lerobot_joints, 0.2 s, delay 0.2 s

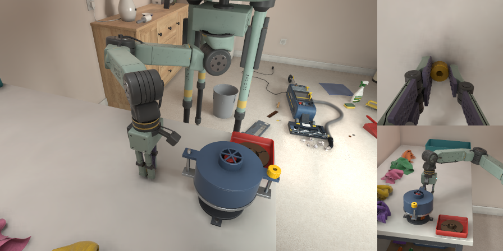R joints 57 98 -82 102 -81 96 -43, 723 -45 22, 0 0 -100, -100 2 0, 24. Torso joints 515. Base. Camera 1104 176 489, -77 -23 -59, -32 95 4
{"j1.pos": 56.8, "j2.pos": 97.7, "j3.pos": -82.5, "j4.pos": 101.9, "j5.pos": -80.7, "j6.pos": 95.7, "j7.pos": -42.8, "grip.pos": 20, "t1.pos": 515.0, "forward.pos": 0.0, "left.pos": 0.0, "turn_left.pos": 0.0}

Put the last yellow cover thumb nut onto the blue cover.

{"j1.pos": 56.9, "j2.pos": 97.8, "j3.pos": -82.5, "j4.pos": 102.3, "j5.pos": -81.0, "j6.pos": 95.4, "j7.pos": -42.5, "grip.pos": 16, "t1.pos": 515.0, "forward.pos": 0.1, "left.pos": 0.0, "turn_left.pos": 0.0}
